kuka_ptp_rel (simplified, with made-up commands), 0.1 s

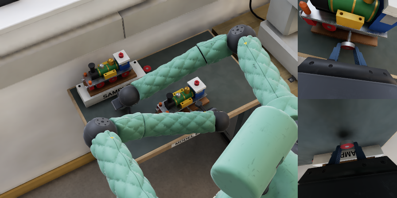R joints 81 37 -107 102 -135 67 -89, 841 -143 44, 50 -10 -86, 19 98 0, 40. L joints 79 -10 -115 102 30 -87 -64, 560 -341 39, 70 -13 -71, -18 -98 0, 39. Torso joints 801. Base. Camera -73 438 1552, 45 -37 -81, -67 -74 -4

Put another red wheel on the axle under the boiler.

R: PTP_REL {A1 0.39, A2 1.09, A3 0.36, A4 -0.35, A5 5.31, A6 0.05, A7 -3.47}
R: GRIP(30.0)
L: GRIP(29.5)
